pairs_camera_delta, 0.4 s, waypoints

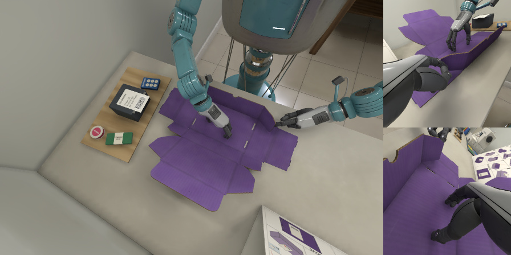R 104 -4 682, 10 37 92, 72 61 -33, 71, tips 14 5 124, 21 89 126, 4 93 125. L 356 -31 651, -27 -2 96, 82 -53 22, 0, tips 32 -78 95, 28 -108 122, 6 -40 64. Base. Camera 657, -10 -37 -93

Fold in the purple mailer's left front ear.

R: position x=+0 y=+1 z=+15 rotation rx=+0.6 ry=+0.0 rz=+0.1 grip=+6 thumb thumb_x=+1 thumb_y=-4 thumb_z=+0 index index_x=+1 index_y=+3 index_z=+0 middle middle_x=+0 middle_y=+0 middle_z=+0 | L: position x=-30 y=+19 z=-15 rotation rx=-5.7 ry=+9.9 rz=+11.9 thumb thumb_x=+0 thumb_y=-1 thumb_z=+0 index index_x=+1 index_y=-3 index_z=-1 middle middle_x=+0 middle_y=+1 middle_z=+0 | base forward=+0 left=+0 turn_left=+0.0
